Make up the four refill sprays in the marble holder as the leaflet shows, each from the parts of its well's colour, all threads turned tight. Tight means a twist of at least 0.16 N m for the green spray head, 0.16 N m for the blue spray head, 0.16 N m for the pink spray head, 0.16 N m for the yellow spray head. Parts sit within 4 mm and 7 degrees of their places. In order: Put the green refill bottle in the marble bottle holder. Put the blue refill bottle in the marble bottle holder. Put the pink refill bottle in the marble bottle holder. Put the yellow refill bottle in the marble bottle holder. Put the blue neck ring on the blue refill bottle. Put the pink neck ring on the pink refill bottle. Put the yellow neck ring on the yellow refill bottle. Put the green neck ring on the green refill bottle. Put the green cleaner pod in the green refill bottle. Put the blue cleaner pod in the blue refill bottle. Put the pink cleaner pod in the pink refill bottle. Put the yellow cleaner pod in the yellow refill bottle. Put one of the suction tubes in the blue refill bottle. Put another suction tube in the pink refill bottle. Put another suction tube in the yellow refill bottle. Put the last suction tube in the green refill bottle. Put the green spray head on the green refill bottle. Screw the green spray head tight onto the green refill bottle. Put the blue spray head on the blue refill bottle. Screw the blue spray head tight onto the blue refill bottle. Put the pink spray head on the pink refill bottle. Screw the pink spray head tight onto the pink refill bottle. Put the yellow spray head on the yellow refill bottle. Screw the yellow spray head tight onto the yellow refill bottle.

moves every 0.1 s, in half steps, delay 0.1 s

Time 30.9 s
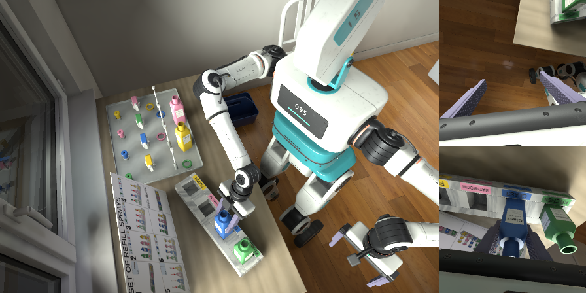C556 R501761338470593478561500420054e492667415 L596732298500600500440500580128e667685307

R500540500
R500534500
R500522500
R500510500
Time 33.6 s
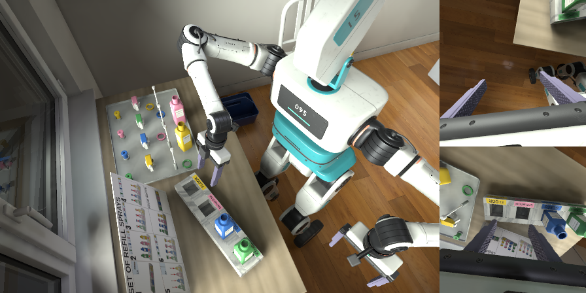C556 R486740379482598487557500418076e478654454 L596732298500600500440500580128e667686307

R462502604510506490500
R462502604508506491500
R462502604507504489500
R462502604510504490500e512524596
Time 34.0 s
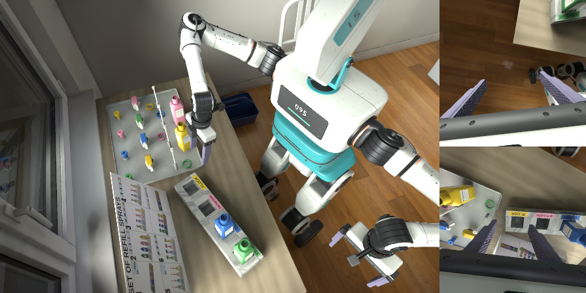C556 R478740401489599492554499416076e477658477 L596732298500600500440500580128e667686307

R462502604510504490500e519524588
R462500604510504490500e523530585
R460500603508504491500e527536579
R460502603508504491500e529538572
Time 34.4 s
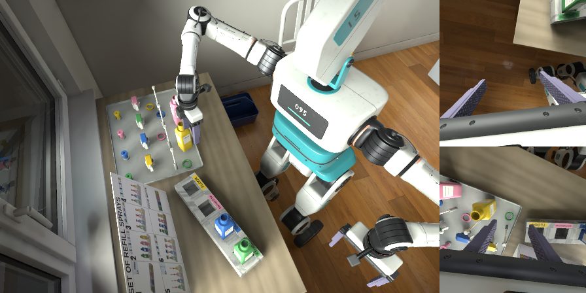C556 R470740425497600498552499414076e481664498 L596732298500600500440500580128e667686307

R460500603508504491500e530536561
R460500606510504490500
R460500606510504490500
R459500604508506491500
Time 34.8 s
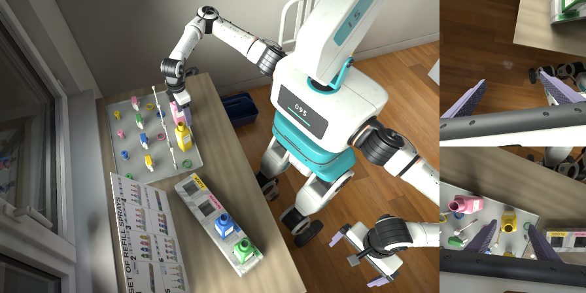C556 R462740447506600502549499413076e488673513 L596732298500600500440500580128e667686307

R459498604508506491500
R460498603508504491500
R459502601508504491500
R461506600508504491500
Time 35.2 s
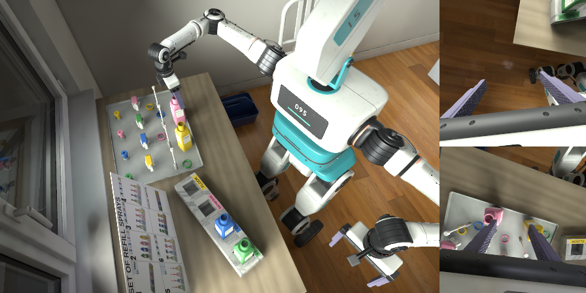C556 R453740473515599506546499411076e495682522 L596732298500600500440500580128e667686307

R470516577508502494500
R485532538
R493530511504500499500
R497514503
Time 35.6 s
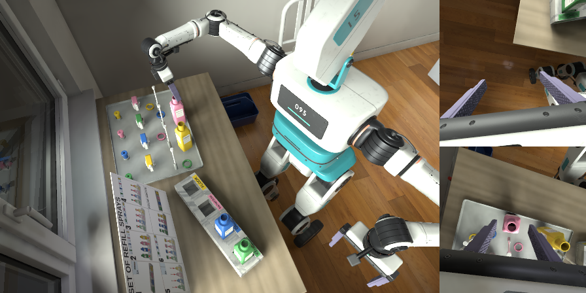C556 R449745483519598509545500411076e496683523 L596732298500600500440500580128e667686307

hold
hold
R499526498500502503500
R497554497500504503500
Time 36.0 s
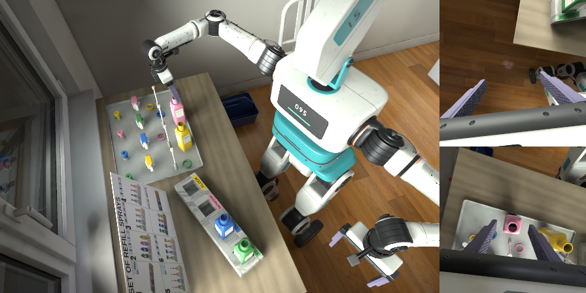C556 R449746483519598509545500411076e496683523 L596732298500600500440500580128e667686307

R499570498
R500576500
R500574500
R500564500
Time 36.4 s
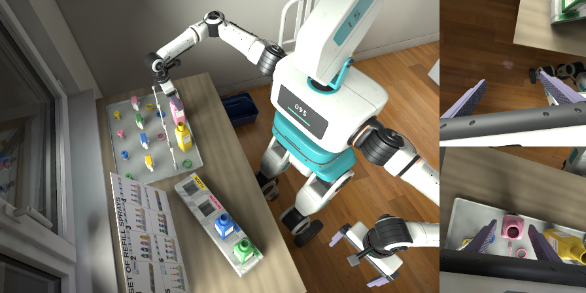C556 R449762483518598510543501410076e495684522 L596732298500600500440500580128e667686307

R500544500
R500526500
R499512498
hold
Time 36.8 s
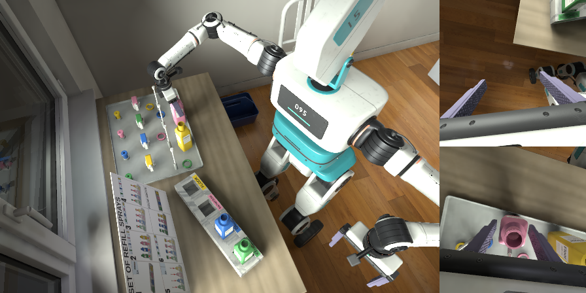C556 R449771483518598509543501410076e494685521 L596732298500600500440500580128e667686307

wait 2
R500500500500500500460
R500500500500500500460
R500500500500500500460
R500500500500500500460
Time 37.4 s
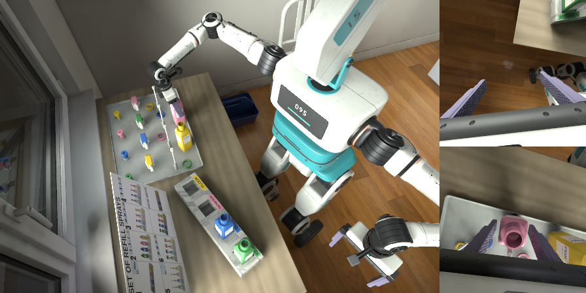C556 R449771483518598509543501410075e494685521 L596732298500600500440500580128e667686307

R500500500500500500460
R500500500500500500490
R500484500500500500490
R500460500500500500490
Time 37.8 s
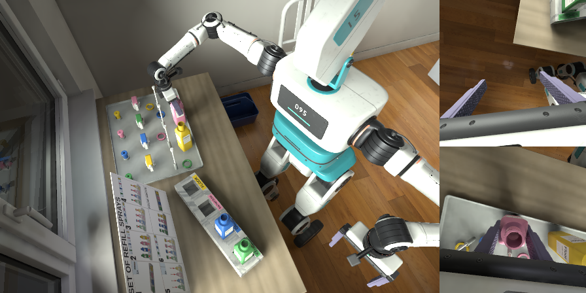C556 R449771483518598509543501410054e494685521 L596732298500600500440500580128e667686307

R500432500
R500408500
R501396502
R502392499
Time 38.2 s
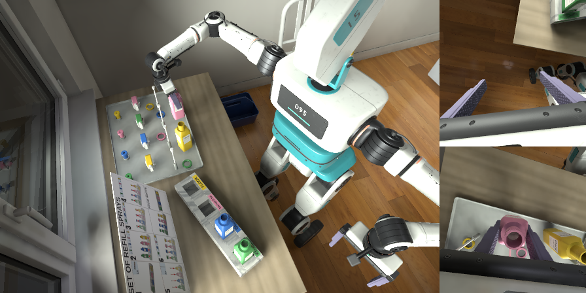C556 R449757483517598509543501410054e496685523 L596732298500600500440500580128e667686307

R501394492
R499398480
R498412457502498499500
R500436428502496499500
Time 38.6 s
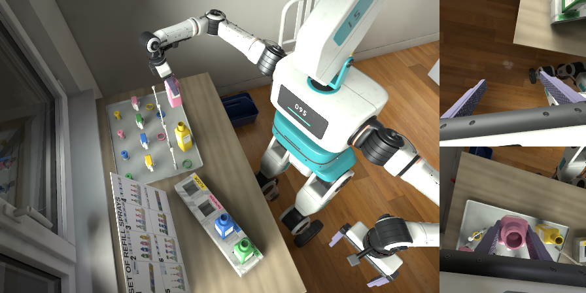C556 R449734481518598509543500410054e494681521 L596732298500600500440500580128e667686307

R499462408502496499500
R497486396499496498500
R500498393497496500500
R503502394498494501500
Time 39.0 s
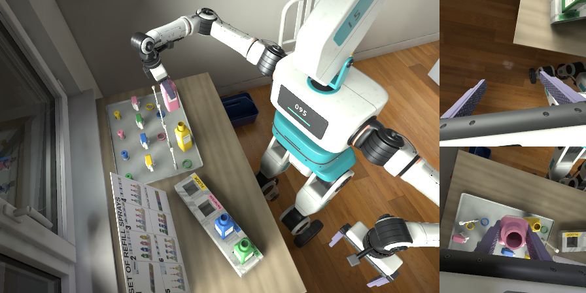C556 R448724462518598510546501411054e485673510 L596732298500600500440500580128e667686307

R509500394498494501500e471472433
R513500393e473470426
R517502395498496501500
R521502397500494500500
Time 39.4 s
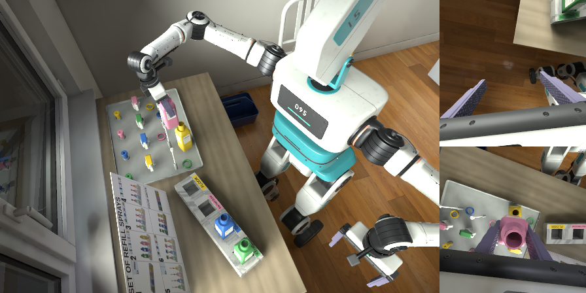C556 R450724438518598511549501413054e478667494 L596732298500600500440500580128e667685307

R527500397499494498500
R530502398497496500500
R534502399498496501500
R539502403498496501500
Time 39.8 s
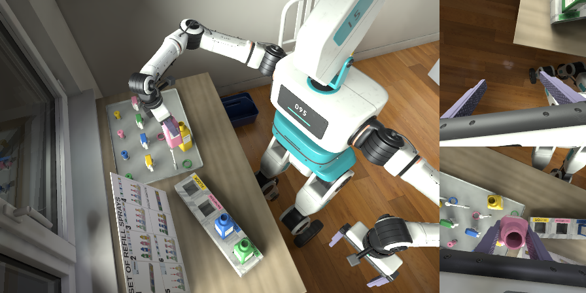C556 R455725416518598511553500415054e474664476 L596732298500600500440500580128e667685307

R545500403498496501500e503488422
R549500405499494498500e508488418
R550500407500494500500
R554502409498496501500
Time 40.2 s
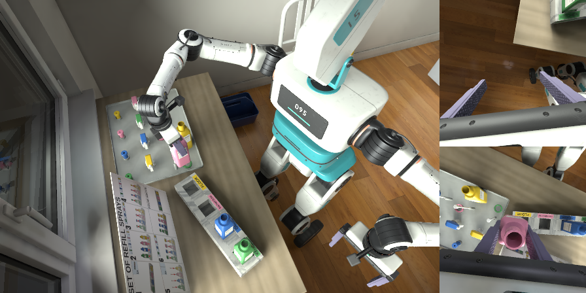C556 R464725394517598512556501417054e474662458 L596732298500600500440500580128e667685307

R559504412498496501500
R562506415497496500500
R557518422499496498500
R550540432500496500500
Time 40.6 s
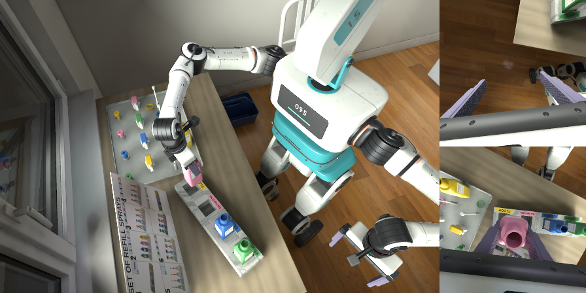C556 R477726374516598512558501419054e479662440 L596732298500600500440500580128e667685307

R540562448
R523576468497498500500
R510584484
R503588495
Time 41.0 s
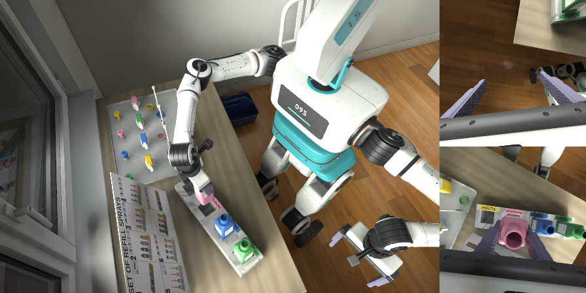C556 R486738362516598513560501420054e482669429 L596732298500600500440500580128e667685307

R500576500
R498556501
R498534501
hold
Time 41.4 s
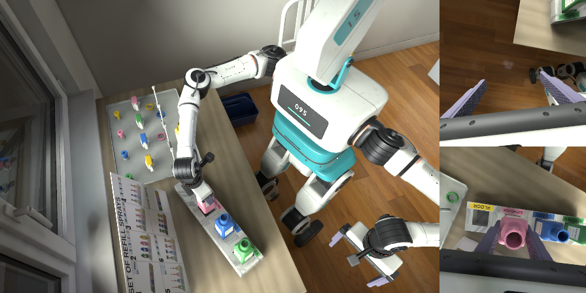C556 R486756362516598512560500420054e481678428 L596732298500600500440500580128e667685307

hold
R500498500
hold
R500502500
R500508500503500500500
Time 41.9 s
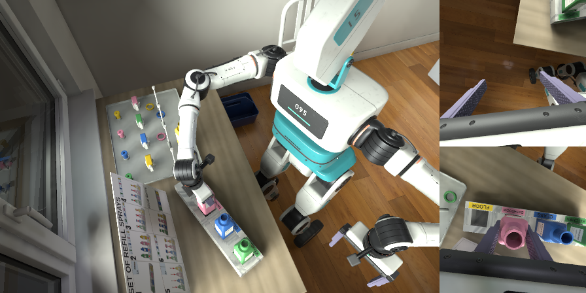C556 R486757362516598512560500420054e481678428 L596732298500600500440500580128e667685307

R501512502
R503510500
R500510500
R500514500
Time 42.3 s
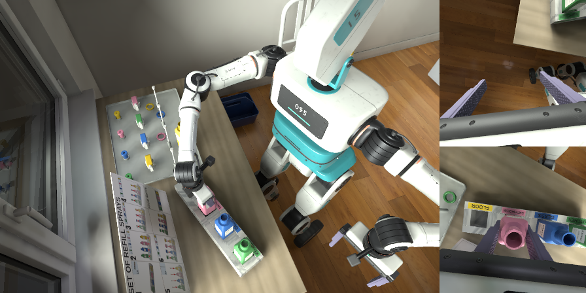C556 R486759362516598513560501420054e481679427 L596732298500600500440500580128e667685307

R500514500
hold
hold
hold
